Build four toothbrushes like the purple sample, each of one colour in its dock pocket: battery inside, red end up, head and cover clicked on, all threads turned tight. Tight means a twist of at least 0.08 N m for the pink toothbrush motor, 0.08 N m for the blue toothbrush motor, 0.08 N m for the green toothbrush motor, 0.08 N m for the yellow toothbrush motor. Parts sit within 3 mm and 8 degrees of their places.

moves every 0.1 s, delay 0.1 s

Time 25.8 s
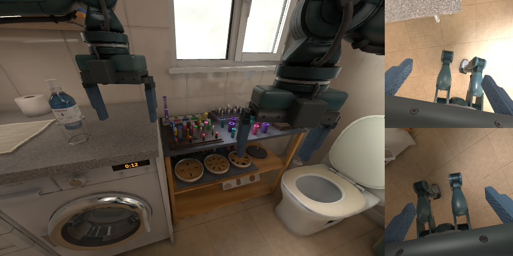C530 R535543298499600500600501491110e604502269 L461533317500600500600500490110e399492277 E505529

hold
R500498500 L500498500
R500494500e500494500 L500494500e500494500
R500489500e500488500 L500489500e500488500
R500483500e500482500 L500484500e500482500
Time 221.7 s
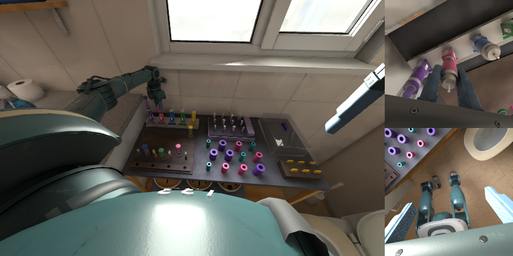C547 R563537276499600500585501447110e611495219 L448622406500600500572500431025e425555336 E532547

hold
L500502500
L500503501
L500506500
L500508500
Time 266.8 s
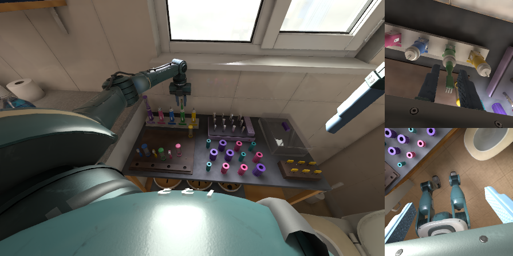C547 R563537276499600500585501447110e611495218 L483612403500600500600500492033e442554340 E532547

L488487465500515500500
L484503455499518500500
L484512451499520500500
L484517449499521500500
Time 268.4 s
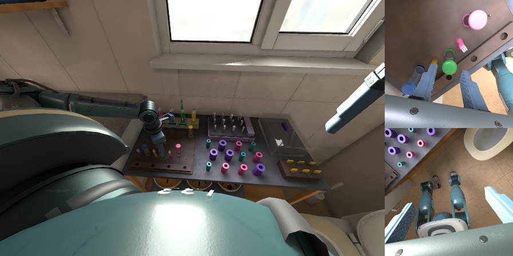C547 R563537276499600500585501447110e611495219 L460626336500600500551500414037e392545315 E532547

hold
L500510500
L501520500
L501525499
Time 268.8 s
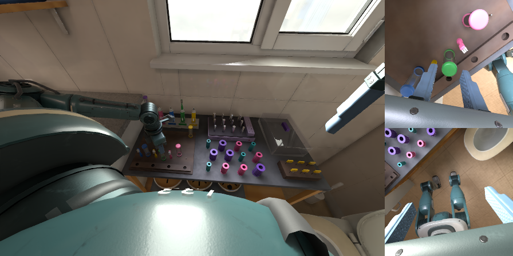C547 R563537276499600501585501447110e611495219 L460629335500600500551500414037e393546315 E532547

L500525500
L499521500
L500515500
L500508500e503501503
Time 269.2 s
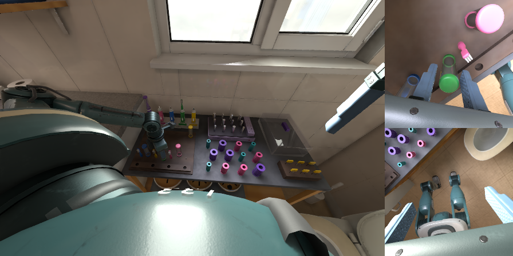C547 R563537276499600500585501447110e611495219 L460639335500600500551500414037e395551317 E532547

Le502497503
hold
hold
L500500499500500500484
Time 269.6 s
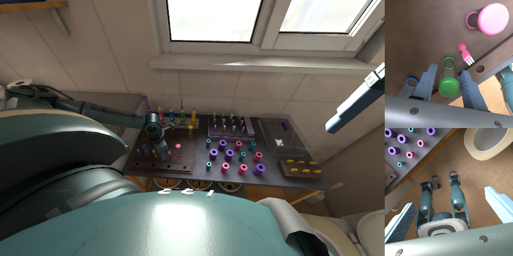C547 R563537276499600500585501447110e611495219 L460639335500600500551500414037e396550318 E532547

hold
L500500500
hold
L500498501
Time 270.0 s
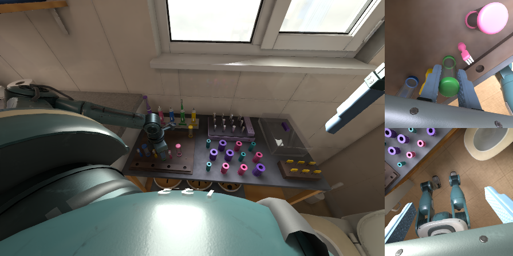C547 R563537276499600500585501447110e611495219 L460639335500600500551500414025e396550318 E532547

L502485504500499500500
L504471510500496500500
L508465523499491500500
L511466535499486500500
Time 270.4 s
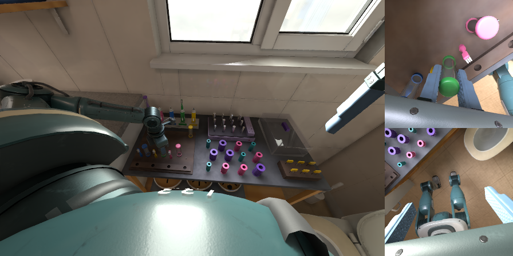C547 R563537276499600501585501447110e611495219 L462629340500600500557500418025e395548318 E532547

L513467541500483500500
L514467541500483500500
L514467541500483500500
L514468541500483500500
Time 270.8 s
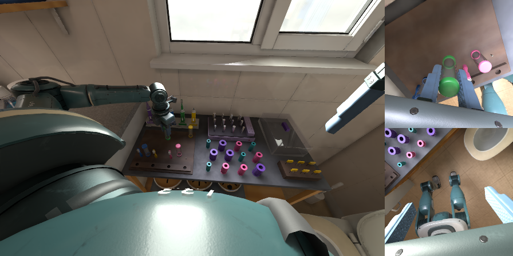C547 R563537276499600500585501447110e611495219 L468615358500600500575500434025e402549324 E532547

L513468542500483500500
L513467541500483500500
L514467541501483500500
L514468541501483501500
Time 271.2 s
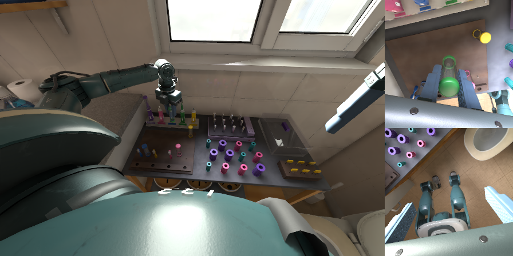C547 R563537276499600500585501447110e611495219 L473603373500600499588499453025e410549329 E532547

L513469542501483501500
L513471543501483500500e538489518
L514480543501484500500e541487516
L514489543501485500500
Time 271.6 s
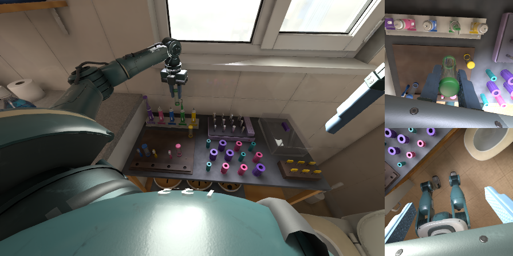C547 R563537276499600501585501447110e611495219 L479590392500600499597500476025e425546337 E532547

L510502533501488500500
L505510520501492500500
L501509509501496501500
L500504503
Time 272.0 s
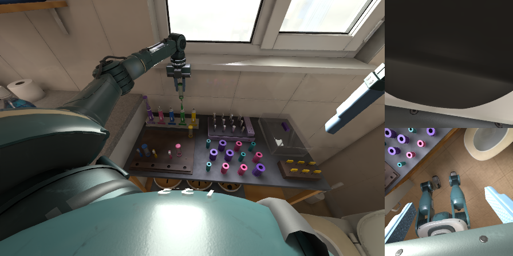C547 R563537276499600500585501447110e611495219 L483591403500600500600500492025e440544341 E532547

hold
hold
L500503499
L499505498
L499509499
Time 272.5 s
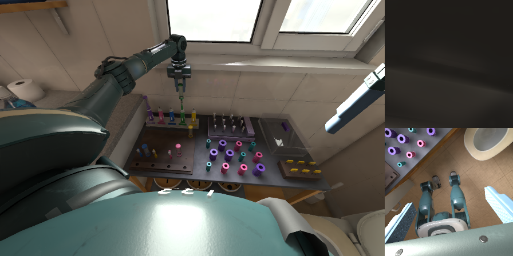C547 R563537276499600500585501447110e611495219 L483592403500600500600500492025e441545341 E532547

L500514500
L501521500
L500525500
L500527501
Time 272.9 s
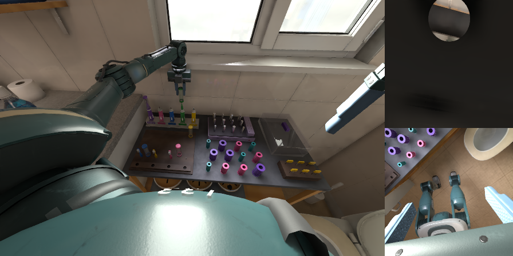C547 R563537276499600500585501447110e611495219 L483597403500600500600500492025e441547341 E532547

L500526501
L500522500
L499518500
L500514500
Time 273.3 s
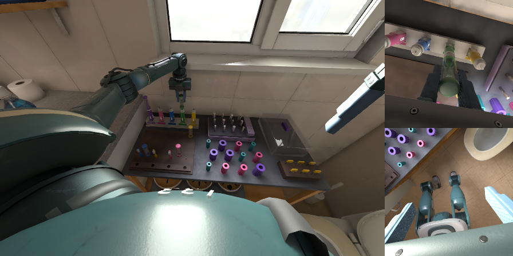C547 R563537276499600500585501447110e611495219 L483609403500600500600500492025e442552340 E532547

L500510500
hold
hold
L500502500
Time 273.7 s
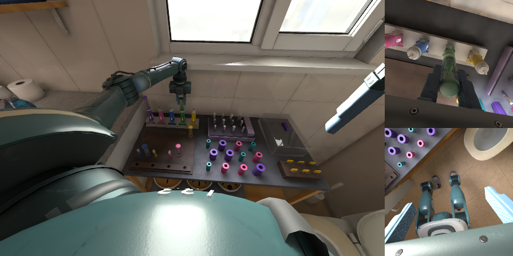C547 R563537276499600501585501447110e611495219 L483612404500600500600500492025e442553341 E532547

hold
L500503500500500500490
L500507500
L500511500
L499516500
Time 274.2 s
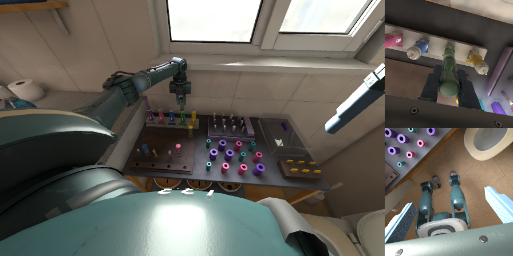C547 R563537276499600501585501447110e611495219 L483612404500600501600500492025e443554341 E532547

L499519500
L499520500
hold
hold
L499511500499500500512
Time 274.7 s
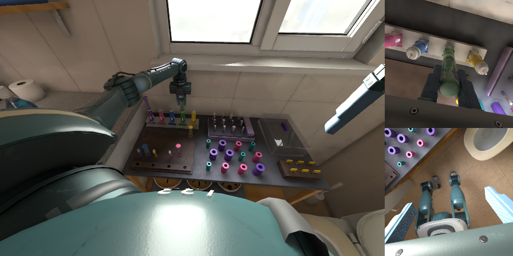C547 R563537276499600501585501447110e611495220 L483613405500600501600500492025e443554342 E532547

L499500500
L499484501
L500464499e492481502
L499458492e486481501
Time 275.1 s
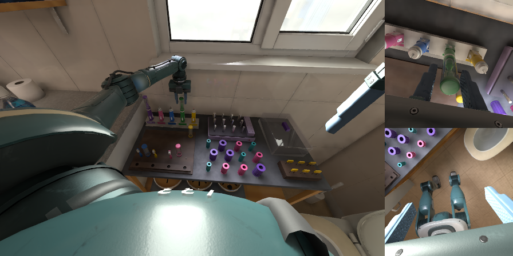C547 R563537276499600500585501447110e611495218 L483609403500600500600500492037e442553340 E532547

L497461484
L495482470
L493504458
L491519453
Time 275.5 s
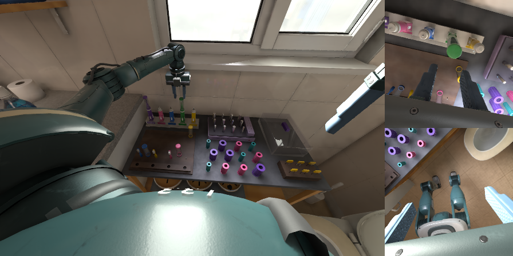C547 R563537276499600500585501447110e611495219 L481597394500600501600500492037e432548339 E532547

L491523454
L491524454
L492524453
L492524453
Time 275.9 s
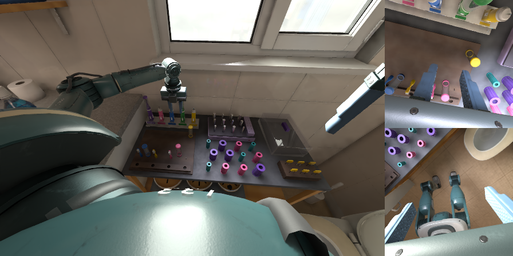C547 R563537276499600500585501447110e611495219 L477606374500600501600500492037e416552333 E532547

L492524454e476498485
L491524454e479496486
L491524454
L492523455
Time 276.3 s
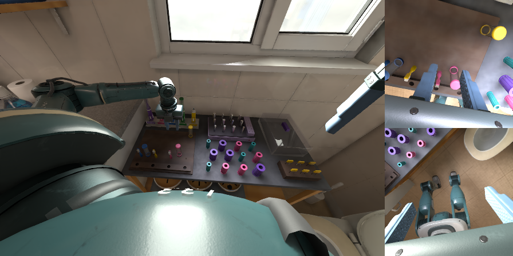C547 R563537276499600500585501447110e611495219 L473616354500600501600500492037e406551326 E532547

L492521458
L493517467
L495513475
L498507486
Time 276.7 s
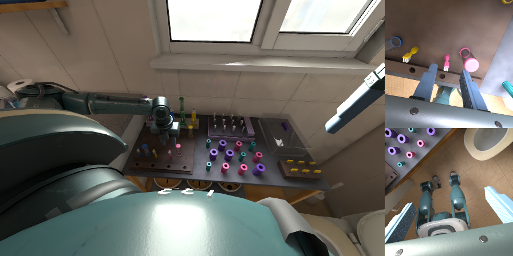C547 R563537276499600500585501447110e611495219 L470625338500600500600500492037e400551321 E532547

hold
hold
hold
hold
L499514500500500500488
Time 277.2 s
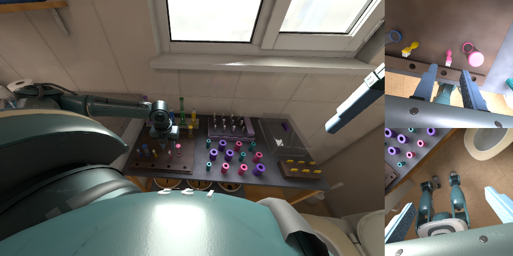C547 R563537276499600500585501447110e611495219 L470626336500600500600500492037e399551321 E532547

L499528501
L499536500
L499536500500501500500
L499530500
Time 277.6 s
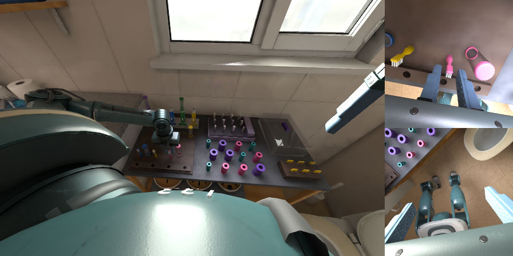C547 R563537276499600500585501447110e611495219 L469637336500600500600500492025e401555321 E532547

L499522500
L500512500
hold
hold
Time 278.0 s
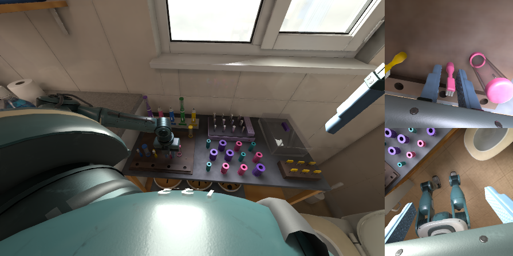C547 R563537276499600500585501447110e611495219 L469645336500600500600500492025e403559322 E532547

hold
L500500500500500500475
hold
hold
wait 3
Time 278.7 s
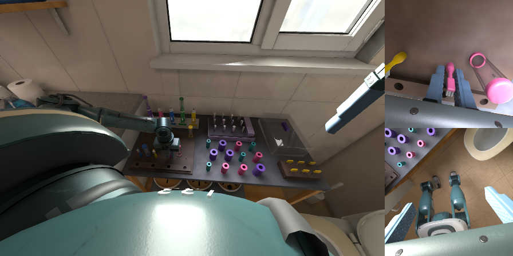C547 R563537276499600500585501447110e611495219 L469645336500600500600500492010e403559322 E532547

hold
hold
L500491500
L500475500
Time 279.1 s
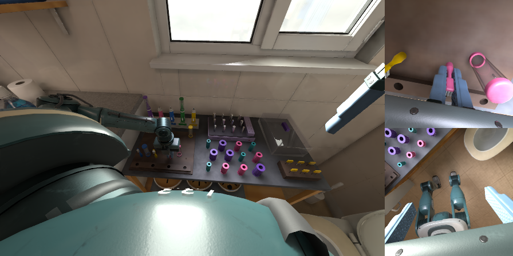C547 R563537276499600500585501447110e611495219 L469645336500600500600500492009e403559322 E532547

L499461503
L498453509
L494456520
L490466535
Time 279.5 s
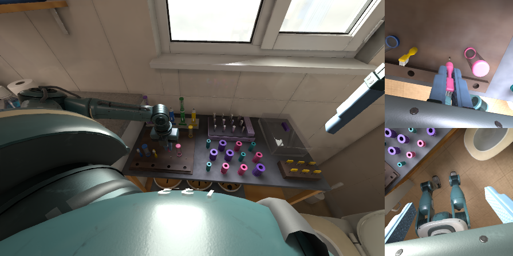C547 R563537276499600500585501447110e611495219 L468628339500600500600500491009e399553321 E532547

L486478545
L484485550
L484488551e507497507
L484488551e509497509
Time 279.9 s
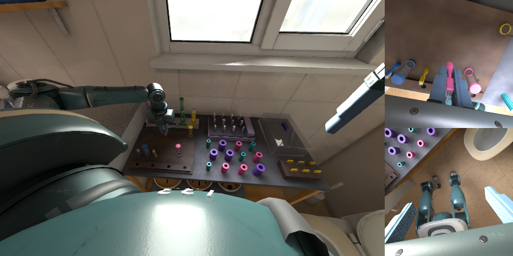C547 R563537276499600500585501447110e611495219 L463619358500600499600500491009e399549321 E532547

L484489550
L484489550
L484489551
L484489551501499501500
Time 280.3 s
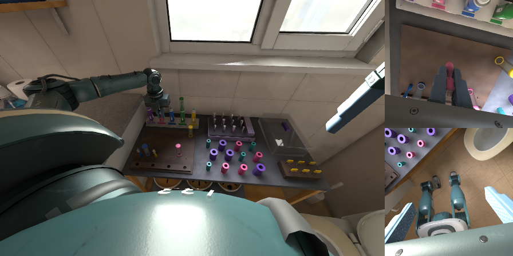C547 R563537276499600501585501447110e611495219 L456614380501600499600499491009e404549325 E532547

L485489549
L486489547
L487494539
L491503526
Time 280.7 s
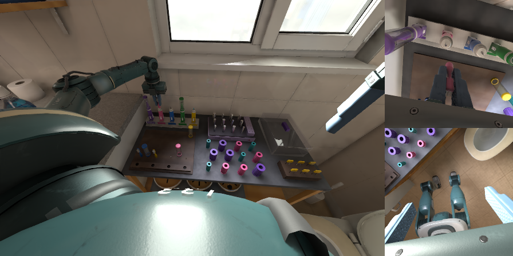C547 R563537276499600501585501447110e611495219 L450609400501600499600499492009e415550332 E532547

L495507514
L498505506
hold
L500500500
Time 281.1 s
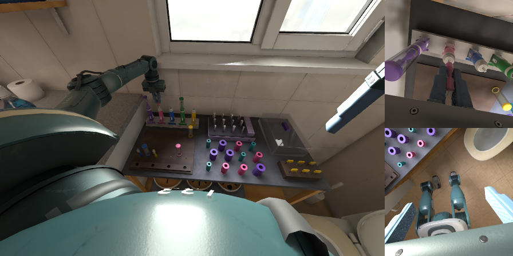C547 R563537276499600500585501447110e611495219 L448611406500600500600500492009e422551336 E532547

hold
hold
L500502500
L500504500
L500506500
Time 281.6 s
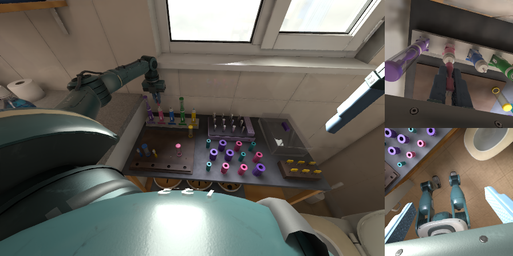C547 R563537276499600500585501447110e611495219 L448611406500600500600500492009e422551336 E532547

L500507500
L500506500
L500504500
hold
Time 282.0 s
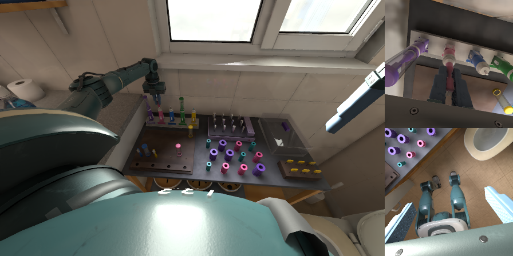C547 R563537276499600500585501447110e611495219 L448614406500600500600500492009e423552336 E532547

hold
L500507500
L500510500
L500513500
L500514500
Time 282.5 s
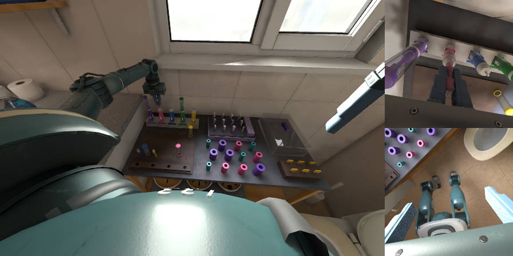C547 R563537276499600501585501447110e611495219 L448615406500600500600500492009e423553336 E532547

L499517499
L499520499
L499520500
hold
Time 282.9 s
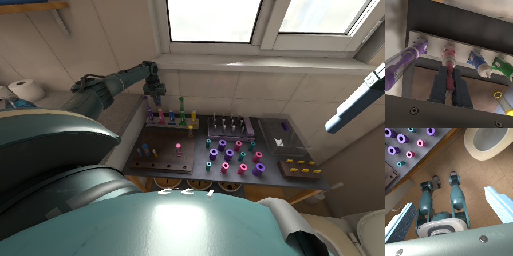C547 R563537276499600501585501447110e611495220 L448616407500600501600500492009e423554336 E532547

hold
hold
L500509500499500500516
L500500500
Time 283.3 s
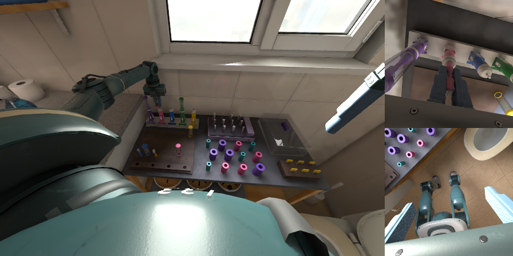C547 R563537276499600501585501447110e611495219 L448616407500600501600500493010e423554336 E532547

L500486500
L500467499
L501457494e489481499
L500457489
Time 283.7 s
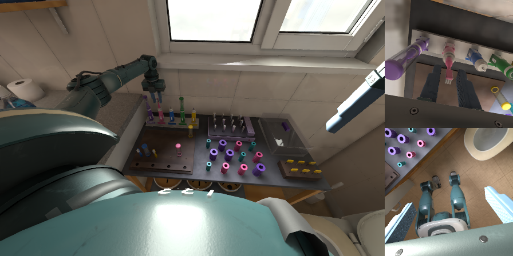C547 R563536276499600501585501447110e611495219 L448608406500600500600500493025e422551336 E532547

L501476475
L501498460
L501513453
L501520452
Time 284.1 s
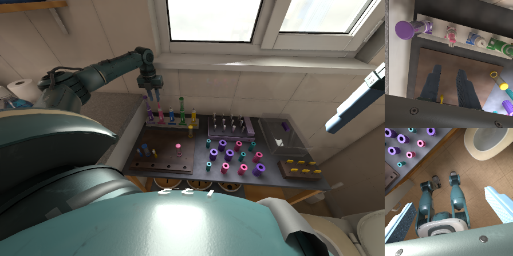C547 R563537276499600500585501447110e611495219 L448600393500600501600500492025e411547330 E532547

L502523452
L502523453
L502523453
L501523453
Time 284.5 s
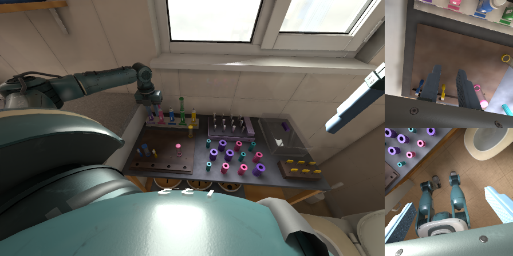C547 R563537276499600500585501447110e611495219 L449610373500600501600500493025e398545320 E532547

L501522453
L501522454
L501522455
L501520457
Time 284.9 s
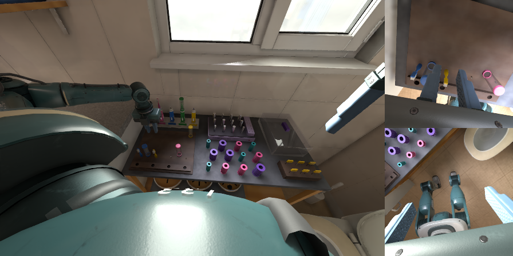C547 R563537276499600500585501447110e611495219 L449619352500600500600500493025e391542313 E532547

L501516464
L501512474
L501507486
hold
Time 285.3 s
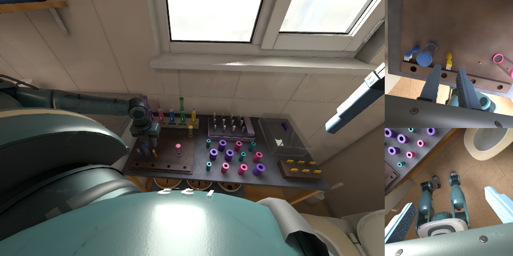C547 R563537276499600500585501447110e611495219 L449625339500600500600500493025e388540309 E532547

hold
hold
hold
L500514500500501500495
L500528500
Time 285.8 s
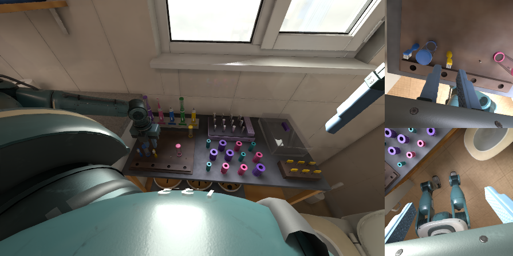C547 R563537276499600500585501447110e611495219 L449626339500600500600500493025e388540309 E532547

L500536499
L500536500
L500530500
L500522500
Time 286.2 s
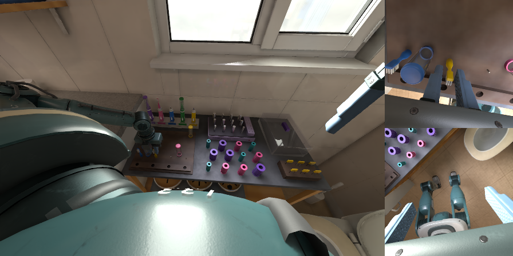C547 R563537276499600500585501447110e611495219 L450641338500600500600500492020e391545313 E532547

L500511500
L500503500
hold
hold
L500500500500500500480
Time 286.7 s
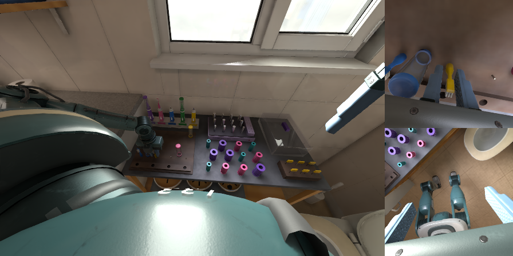C547 R563537276499600500585501447110e611495219 L450645338500600500600500492020e392548314 E532547

hold
hold
hold
L500498501
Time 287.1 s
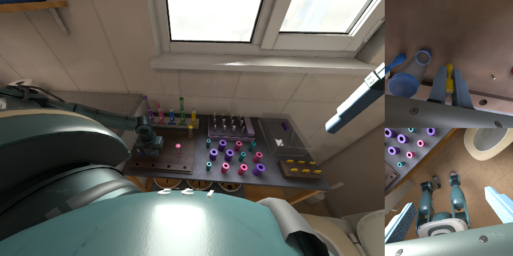C547 R563537276499600500585501447110e611495219 L450645338500600500600500492009e392548314 E532547

L503486504
L508474510
L519472524
L527477534e518509518
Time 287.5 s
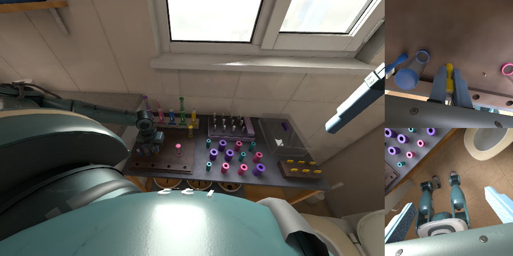C547 R563537276499600500585501447110e611495219 L452638341500600500600500492009e392547314 E532547

L532480540e524512523
L533480542e528513524
L532481540e530512523
L531481540e531509522
